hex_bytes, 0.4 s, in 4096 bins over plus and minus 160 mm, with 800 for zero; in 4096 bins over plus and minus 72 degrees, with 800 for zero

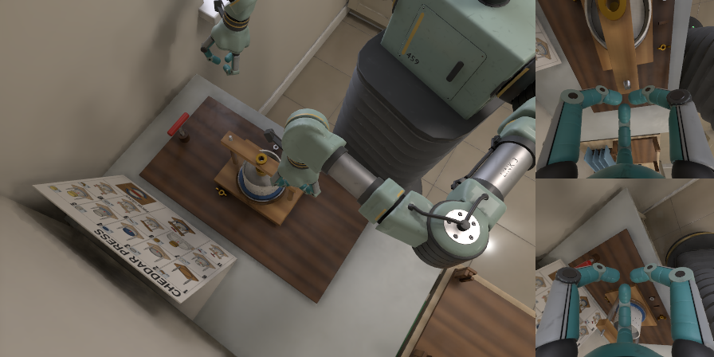R -119 833 632, -28 96 -7, 96 28 -10, 17, tips 0 -17 132, 14 9 132, -14 8 133. L 68 826 296, 0 100 0, 27 0 96, 11, tips 0 14 133, 12 -6 132, -10 -7 132. Base. Camera 1031, 0 94 35, 100 0 0

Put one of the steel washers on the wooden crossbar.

800800800800800800E0E8008008008008008008008008008568648048047F7525DE1800800800800800800800800800800800800
